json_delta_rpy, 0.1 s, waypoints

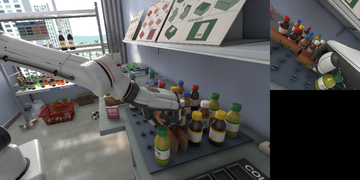R 596 -420 911, 21 -8 -98, 89 -39 22, 12, tips 22 50 177, 34 83 177, 9 83 178, -14 57 94, -30 55 84. Base. Camera 291 -667 1219, 55 74 -39, 78 -63 -8

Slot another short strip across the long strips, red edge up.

{"arm": {"position": {"x": -0.2, "y": -0.1, "z": 0.3}, "grip": 0.06, "thumb": {"thumb_x": 0.0, "thumb_y": 4.0, "thumb_z": 0.0}, "index": {"index_x": 0.0, "index_y": -1.0, "index_z": 1.0}, "middle": {"middle_x": 0.0, "middle_y": -3.0, "middle_z": 0.0}, "ring": {"ring_x": 0.0, "ring_y": 0.1, "ring_z": 0.0}, "little": {"little_x": -0.5, "little_y": 0.7, "little_z": -0.8}}, "base": {"forward": -0.3, "left": 0.1, "turn_left": 0.0}}
